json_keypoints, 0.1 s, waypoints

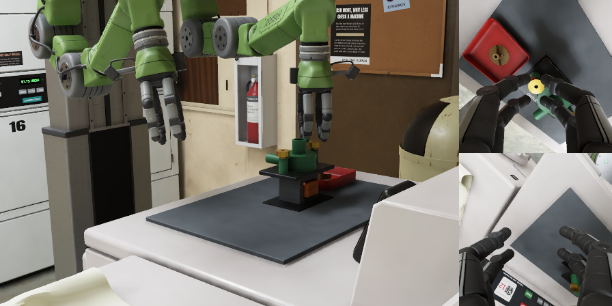R 485 -277 178, 30 -6 -95, -65 72 -25, 68, tips 18 -42 147, 18 42 147, -18 42 146, -18 -42 147. L 569 42 138, 0 0 -100, 71 -71 0, 13, tips 18 14 146, 18 -15 147, -18 -15 147, -18 15 146. Base. Camera 1282 -985 378, -66 72 -22, 74 68 -2
{"right": {"points": [449.2, -269.4, 292.3, 513.3, -308.6, 188.9, 456.3, -245.0, 167.0], "thumb": [18.3, -42.1, 146.6], "index": [18.4, 42.1, 146.6], "middle": [-18.4, 41.9, 146.3], "ring": [-18.4, -42.0, 146.6]}, "left": {"points": [569.2, 41.2, 257.7, 580.8, 29.8, 137.7, 557.5, 53.2, 137.8], "thumb": [18.1, 14.3, 146.4], "index": [18.4, -14.7, 146.5], "middle": [-18.4, -14.8, 147.0], "ring": [-18.4, 14.7, 146.4]}, "base": [0.0, 0.0, 0.000]}

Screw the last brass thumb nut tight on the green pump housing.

{"right": {"points": [449.5, -271.1, 292.3, 513.5, -309.3, 188.4, 456.1, -245.5, 167.2], "thumb": [18.3, -42.8, 146.6], "middle": [-18.4, 42.5, 146.3], "ring": [-18.4, -42.8, 146.5]}, "left": {"points": [569.6, 41.2, 257.7, 585.5, 40.6, 137.7, 552.8, 42.5, 137.8], "thumb": [18.1, 14.8, 146.7], "index": [18.4, -14.7, 146.9], "middle": [-18.4, -15.4, 146.9], "ring": [-18.4, 15.3, 147.0]}, "base": [-0.4, 0.3, 0.000]}
